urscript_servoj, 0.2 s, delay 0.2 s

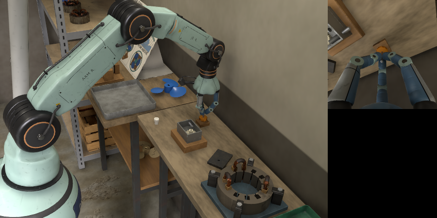R joints -24 40 75 -4 57 -17, 531 243 913, 0 0 -100, 73 68 0, 3, tips 0 -10 147, 7 4 148, -8 5 147. Torso joints 255. Base. Camera 143 -825 1659, 18 81 -55, 98 -20 2
servoj([-0.4197, 0.6929, 1.3158, -0.0734, 0.9960, -0.2899])
rq_move(250)
set_thumb([0.000, -0.010, 0.147])
set_index([0.007, 0.004, 0.148])
set_middle([-0.008, 0.005, 0.147])
set_torso([0.255])
set_base([0.000, 0.000, 0.0000])

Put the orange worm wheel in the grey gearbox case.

servoj([-0.4204, 0.6833, 1.3116, -0.0729, 1.0098, -0.2903])
rq_move(255)
set_thumb([0.000, -0.006, 0.144])
set_index([-0.001, -0.001, 0.142])
set_middle([-0.001, 0.000, 0.143])
